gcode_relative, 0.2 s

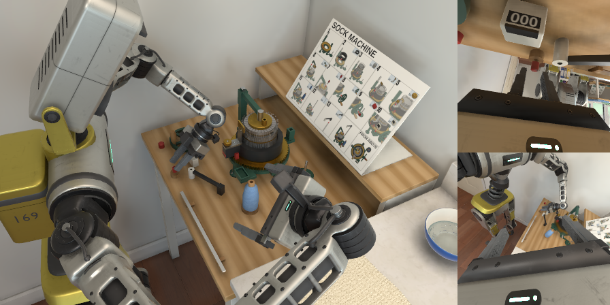R 356 -239 468, -34 81 -48, 66 57 49, 110. L 279 300 54, -70 -12 -70, 17 -99 0, 30. Base. Camera 170 -702 1061, 20 69 -69, 96 -28 0

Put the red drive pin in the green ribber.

T2 G91 G1 X-4.5 Y-0.1 Z-10.4
